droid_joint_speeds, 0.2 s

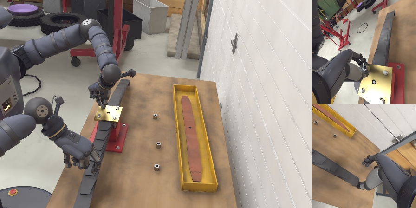R joints 96 70 -73 121 -105 85 -129, 492 -288 201, 0 0 -100, 100 0 0, 61, tips 15 9 125, 24 85 126, 6 85 126, -10 40 66, -22 39 60. L joints 116 21 -113 92 123 -113 -165, 451 145 148, 0 -1 -100, 64 -77 1, 13, tips 15 -33 125, 24 -63 125, 6 -58 124, -10 -43 56, -22 -42 51. Torso joints 596. Base. Camera 731 -982 892, -4 85 -53, 99 10 8

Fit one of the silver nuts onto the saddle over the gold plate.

[0.00, 0.01, 0.00, 0.01, 0.00, 0.00, 0.00, 0.36, 0.000, 0.000, 0.000, 0.000, 0.000, 0.000, 0.000, 0.000, 0.000, 0.000, 0.000, 0.000, 0.000, 0.000, 0.000, -0.06, 0.03, -0.02, -0.22, 0.35, 0.03, 0.66, 0.81, 0.001, 0.017, 0.002, 0.001, -0.019, 0.002, 0.000, -0.014, 0.003, 0.000, 0.000, 0.000, 0.000, 0.000, 0.000, 0.000, 0.000, 0.000, 0.00]
